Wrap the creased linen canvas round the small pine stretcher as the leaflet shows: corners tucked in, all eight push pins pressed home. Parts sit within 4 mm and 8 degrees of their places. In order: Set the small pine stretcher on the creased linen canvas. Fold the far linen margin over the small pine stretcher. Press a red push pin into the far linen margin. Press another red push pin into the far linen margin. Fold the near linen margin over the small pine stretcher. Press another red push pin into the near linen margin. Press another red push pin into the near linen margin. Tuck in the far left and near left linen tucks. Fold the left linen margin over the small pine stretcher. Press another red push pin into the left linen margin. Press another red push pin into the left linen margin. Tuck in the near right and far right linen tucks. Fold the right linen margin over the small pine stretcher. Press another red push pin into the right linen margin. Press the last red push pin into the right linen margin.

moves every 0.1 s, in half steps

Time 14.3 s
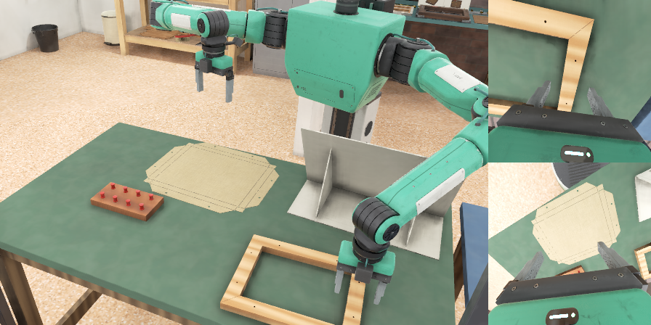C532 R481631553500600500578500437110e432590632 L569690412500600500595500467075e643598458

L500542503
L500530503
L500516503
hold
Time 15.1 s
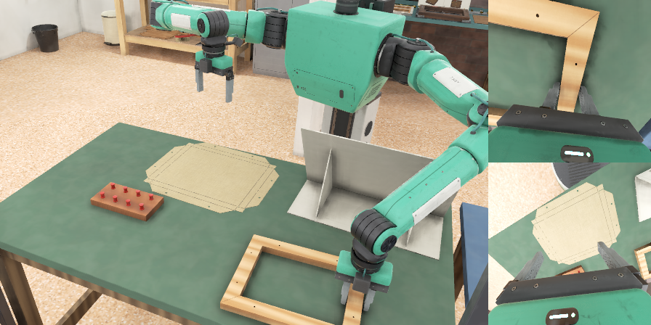C532 R481631553500600500578500437110e432590632 L569696412499600500594501467034e641602458

L500498503500500500461
hold
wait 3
L500488503
L500474503
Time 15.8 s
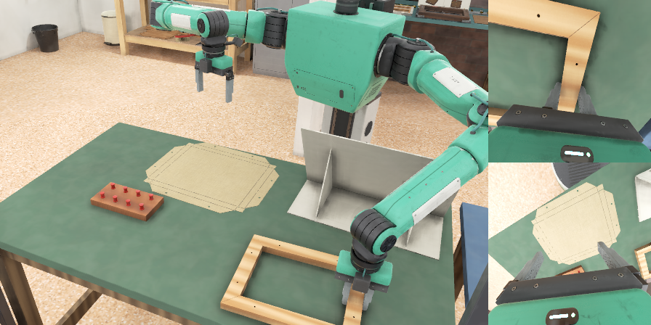C532 R481631553500600500578500437110e432590632 L569696412500600500594500467033e641602458

Re500504497 L499452502500500500500e502476501
L499438502e506470502
L499440504
L499458504
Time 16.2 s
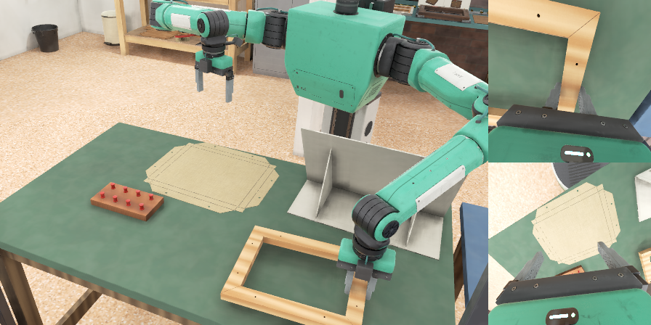C532 R481631553500600500578500437110e432590632 L569687412501600499594499467033e643596459

L500478503
hold
hold
hold
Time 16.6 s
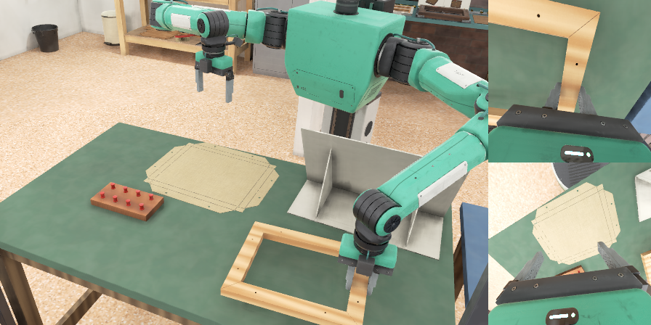C532 R481631553500600500578500437110e432590632 L569684412501600500594499467033e643595459

L486486512501502506500
L469474522501506506500
L444460536500514503500
L424454551500518503500
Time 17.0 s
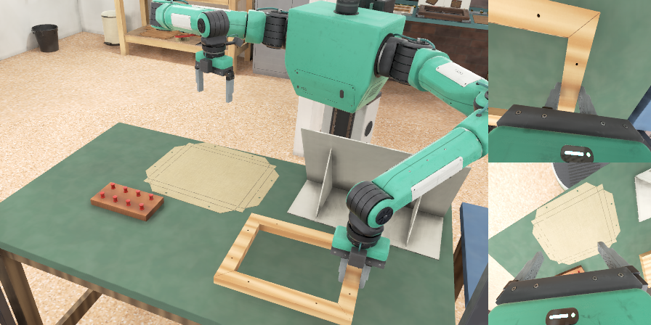C532 R481631553499600500578501437110e432590632 L563680415500600500593500462033e641594458

L409458560500520503500
L404468564500522503500e429488495
L401482564502522501500e420492498
L401490564502520504500e416496500
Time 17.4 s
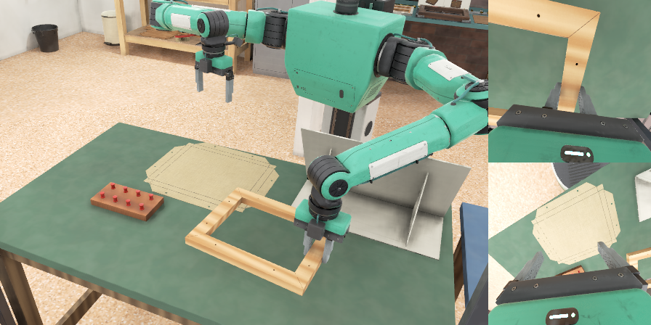C532 R481631553500600500578500437110e432590632 L544674428500600499586499448033e628590458

L401496564502520504500
L403496565502520504500
L403496565500520503500
L405494562500520503500
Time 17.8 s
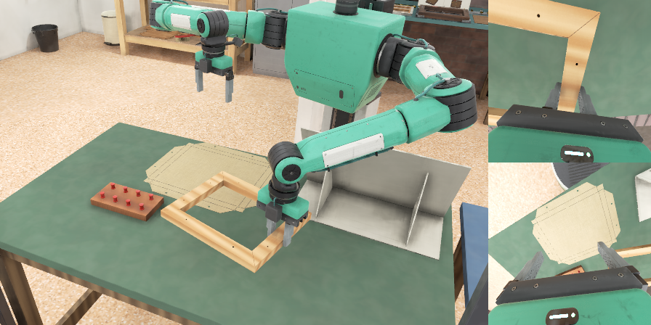C532 R481631553500600500578500437110e432590632 L523674441500600499577500437033e611591459

L427496549502516504500
L454498533502512504500
L479496515
hold
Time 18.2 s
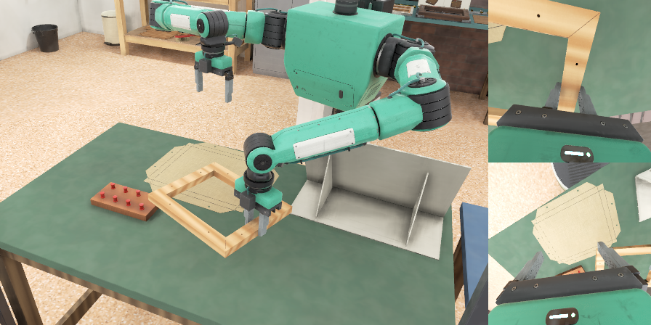C532 R480631553500600500578500437110e432590632 L512674448500600499571500430033e602592462

hold
hold
hold
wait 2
L504496501
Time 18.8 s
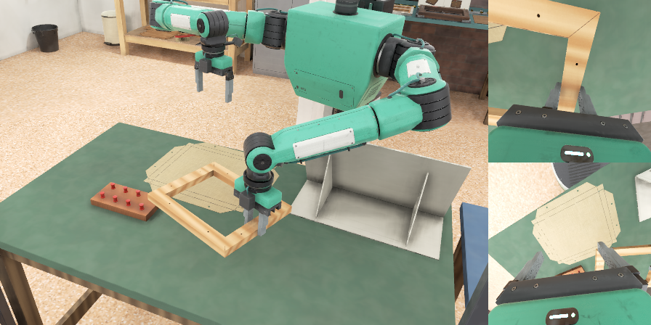C532 R481631553500600500578500437110e432590632 L512674448499600499571500430033e602592462

hold
L502496501
hold
hold
B500498501
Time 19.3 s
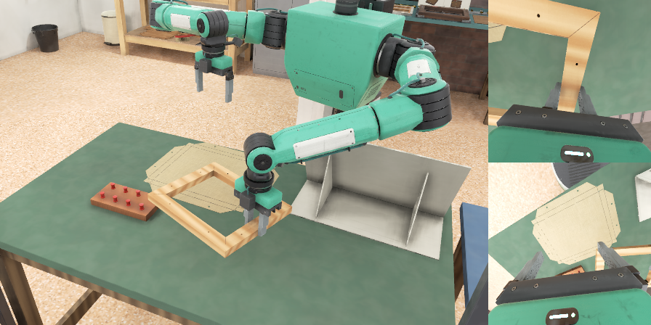C532 R481631553500600500578500437110e432590632 L512674448499600499572500430033e602592462

B500492505
B500484511
L499496504503500500500 B500475516
B501467521
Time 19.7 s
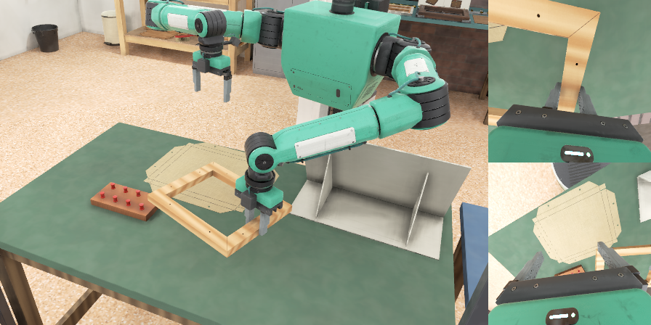C532 R478631553499600500580501439110e427590631 L512674449500600500573500432033e601592466

L496496505502500501500 B501458526
B501451531
B502445536
B503440539
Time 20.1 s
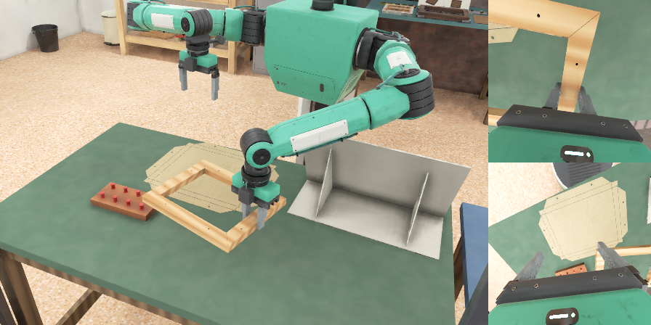C532 R467631556499600500584500447110e410590628 L511674455500600500579500439033e597592479

L500496503 B503434542
B502430545
B503427547
B503426547
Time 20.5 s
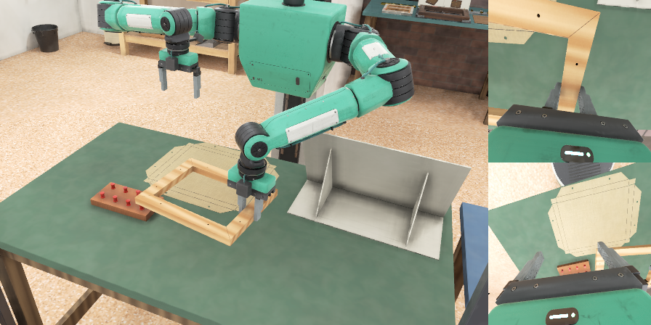C532 R452631557500600500591500458110e386590622 L508674462500600500586500449033e591592497

B503426548
B503426548
B503429545
B503432543
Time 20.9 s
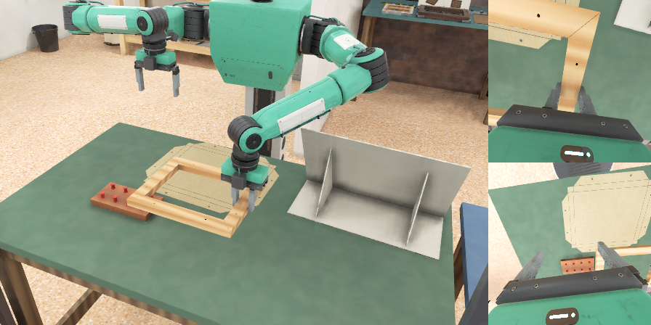C532 R435631556500600500595500470110e362590611 L503674470500600500592500461033e581592516

B503435542
B502441538
B502446535
B501453530
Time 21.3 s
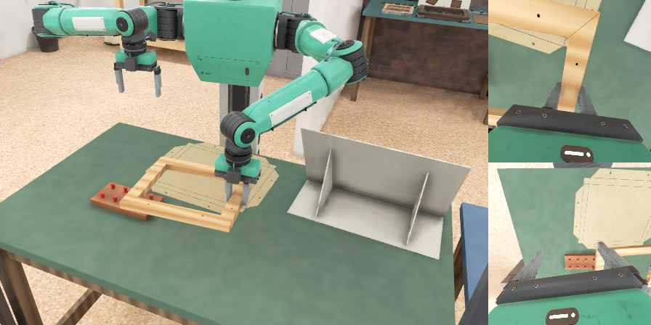C532 R422631553500600500598500481110e343590600 L499674475500600500596500472033e572592530

B501460526
B501468521
B501476515
B500486509
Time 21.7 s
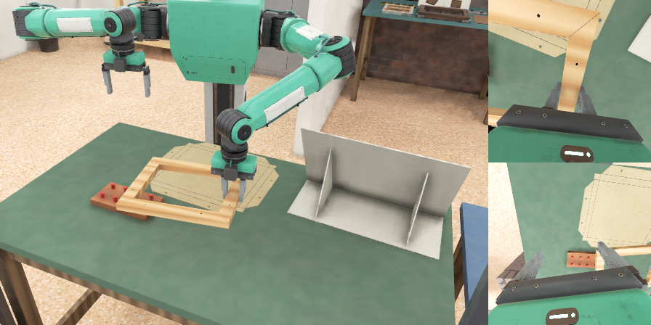C532 R415631551500600500599500487110e333590593 L497674478500600500598500478033e566592537

hold
hold
hold
hold
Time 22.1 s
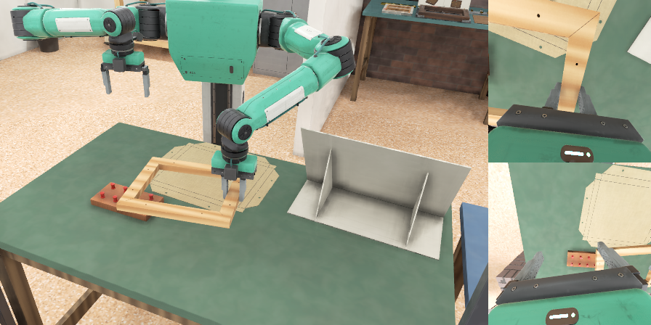C532 R415631551500600500599500488110e332590592 L497674479500600500598500479033e565592538

hold
hold
hold
hold
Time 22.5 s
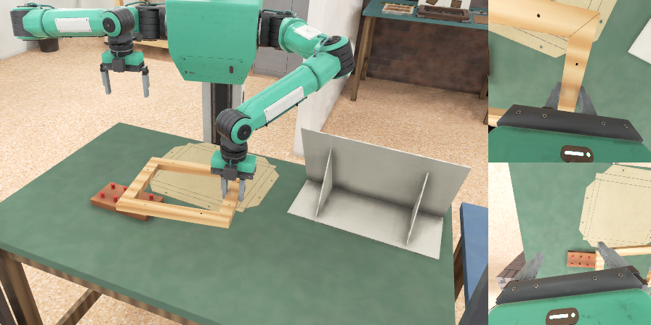C532 R414631551500600500599500488110e332590592 L497674479500600500598500479033e565592538

R512510504500504500500 L506500519500502503500
R525528503500508500500 L511502540500504503500
R542552503500514500500 L518508570500508503500
R558570505500520500500 L525512592500512503500
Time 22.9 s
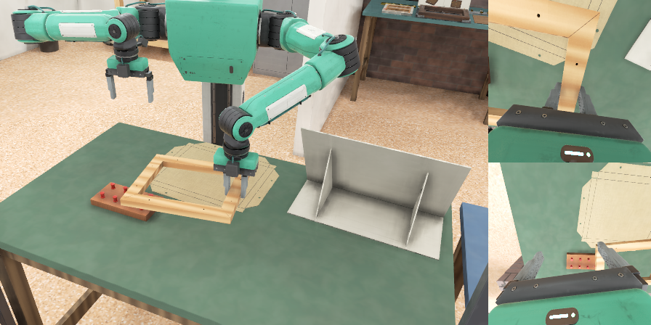C532 R419637551500600500598500483110e334592588 L499675486500600499597499476033e571591540

R567584507500522500500 L527516609502514504500
R568588505500524500500 L528516612502512504500e562498528
R566590504500524500500 L528518614502512504500e556496528
R562588506498522499500 L526518613502514504500
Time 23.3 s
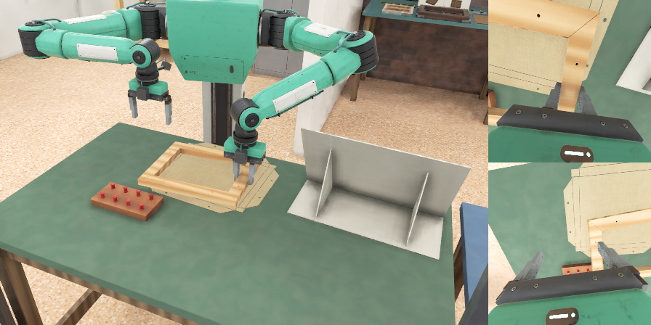C532 R433655552500600501594501466110e343600577 L505679508500600499594500467033e584590546

R544584505498514499500e535542469 L527522609502514504500
R524578505498508499500 L524528599503512502500
R508558503 L515546571503508502500
R500536503500502500500 L506558536
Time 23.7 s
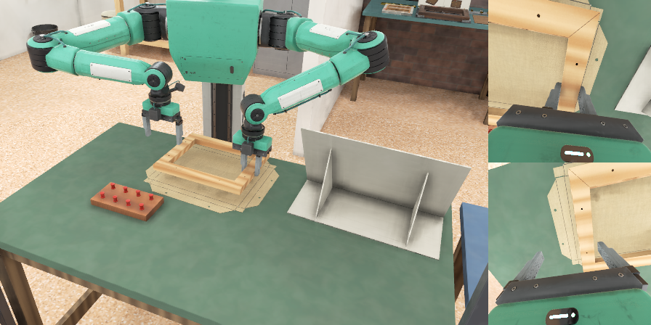C532 R439671552500600500591500459110e348609573 L510686527499600500591501459033e592593550

R500514500 L501550513
L499532504e490512493
R500498503 L499512504e489504495
Le494502498
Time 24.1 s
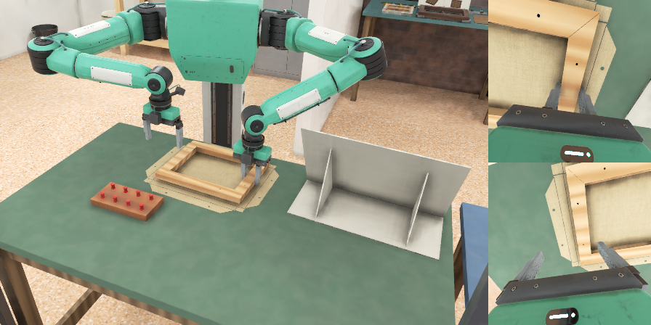C532 R439673552500600500591500459110e349609573 L510694529499600500591501459033e591596549

hold
hold
L499496502
hold
R499498504
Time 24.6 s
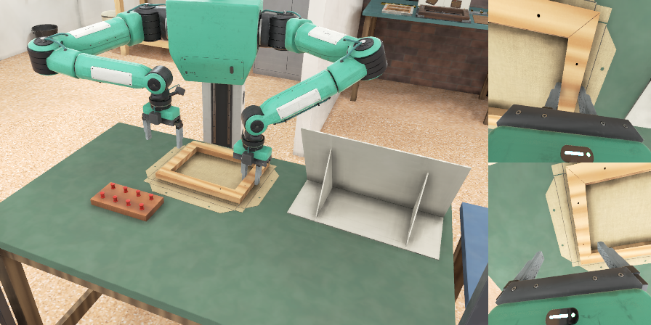C532 R439673552500600500591500459110e348610573 L510694529499600500591501459033e591596549

hold
hold
R499498502 L499496502
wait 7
L498496503
hold
hold
